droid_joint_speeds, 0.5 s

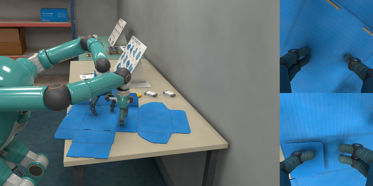R joints 127 44 -78 68 -77 86 142, 626 -41 15, 0 15 -99, 0 99 15, 42, tips 0 -30 130, 12 29 130, -12 30 130. L joints 142 51 -97 96 -69 78 100, 518 44 19, 0 -1 -100, 87 50 -1, 72, tips 0 45 146, 12 -44 146, -12 -44 146. Torso joints 278. Base. Camera 725 -1102 591, -2 93 -38, 100 4 3

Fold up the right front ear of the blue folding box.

[0.04, 0.62, 0.08, 0.88, 0.17, 0.00, 0.31, 0.64, 0.000, -0.001, -0.003, 0.000, 0.000, 0.000, 0.000, 0.000, 0.000, 0.00, 0.00, 0.00, 0.00, 0.00, 0.00, 0.00, 0.40, 0.000, 0.000, 0.000, 0.000, 0.000, 0.000, 0.000, 0.000, 0.000, 0.002, 0.000, 0.000, 0.000]
